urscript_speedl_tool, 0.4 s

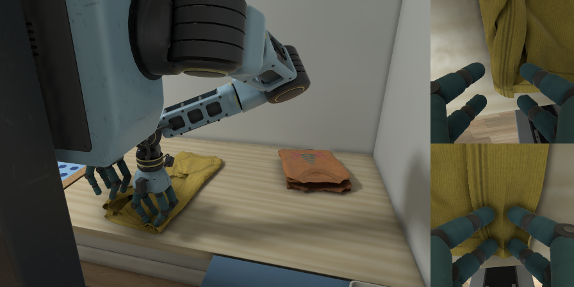R -152 447 635, 0 100 0, 92 0 -38, 12, tips 19 -15 130, 19 13 130, -19 13 130, -19 -13 130. L -275 404 694, 0 100 0, 88 0 -48, 32, tips 19 24 131, 19 -24 132, -19 -24 131, -19 24 131. Base. Camera 465, -1 38 93, 100 2 0

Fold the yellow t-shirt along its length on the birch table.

speedl(in_tool([0.000, 0.000, 0.000, 0.00, 0.00, 0.00]), a=5) # right
rq_move(227) # right
set_thumb([0.000, 0.000, 0.000]) # right
set_index([0.000, 0.000, 0.000]) # right
set_middle([0.000, 0.000, 0.000]) # right
set_ring([0.000, 0.000, 0.000]) # right
speedl(in_tool([-0.003, 0.005, 0.045, 0.02, 0.01, -0.01]), a=5) # left
rq_move(181) # left
set_thumb([0.000, 0.000, 0.000]) # left
set_index([0.000, 0.000, 0.000]) # left
set_middle([0.000, 0.000, 0.000]) # left
set_ring([0.000, 0.000, 0.000]) # left
set_base([0.000, 0.000, 0.000])
